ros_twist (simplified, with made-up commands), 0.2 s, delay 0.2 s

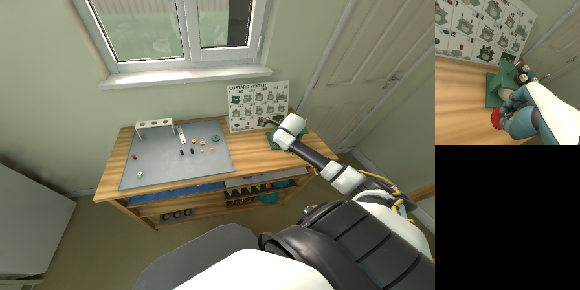R 402 -557 983, 0 -1 -100, 60 -80 1, 4, tips 15 36 124, 24 55 125, 6 56 126, -10 43 56, -22 42 51. Base. Head -25 48. Camera 62 -39 1542, 61 -28 -74, -42 -91 0

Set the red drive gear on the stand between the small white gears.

twist: {linear: {x: 0.082, y: -0.173, z: 0.131}, angular: {x: 0.00, y: 0.00, z: 0.02}}
gripper: {position: 0.000}
thumb: {thumb_x: 0.000, thumb_y: 0.000, thumb_z: 0.000}
index: {index_x: 0.000, index_y: 0.000, index_z: 0.000}
middle: {middle_x: 0.000, middle_y: 0.000, middle_z: 0.000}
ring: {ring_x: 0.000, ring_y: 0.000, ring_z: 0.000}
little: {little_x: 0.000, little_y: 0.000, little_z: 0.000}
cmd_vel: {linear: {x: 0.000, y: 0.000}, angular: {z: 0.00}}
head: {pan: 0.00, tilt: 0.00}
